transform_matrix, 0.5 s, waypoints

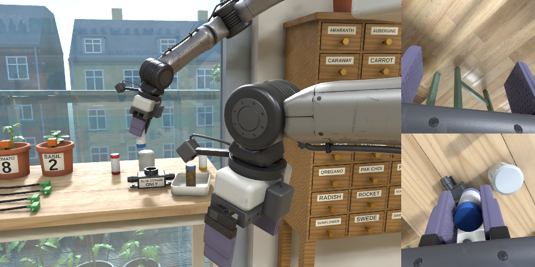R 405 -596 158, 27 -23 -93, -63 -78 1, 28. L 445 4 112, 2 -20 -98, -94 -33 5, 94. Base. Camera 680 338 331, -45 -87 -19, -89 46 -1
right matrix: 0.727 -0.630 0.273 0.405 -0.587 -0.776 -0.229 -0.596 0.356 0.006 -0.934 0.158; gripper: 0.028
left matrix: 0.330 -0.944 0.020 0.445 -0.923 -0.327 -0.202 0.004 0.198 0.048 -0.979 0.112; gripper: 0.094
base: 0.000 0.000 0.000

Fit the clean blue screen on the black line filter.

right matrix: 0.455 -0.871 0.186 0.391 -0.806 -0.491 -0.331 -0.546 0.379 0.001 -0.925 0.126; gripper: 0.024
left matrix: 0.330 -0.944 0.018 0.446 -0.923 -0.327 -0.203 0.005 0.197 0.050 -0.979 0.112
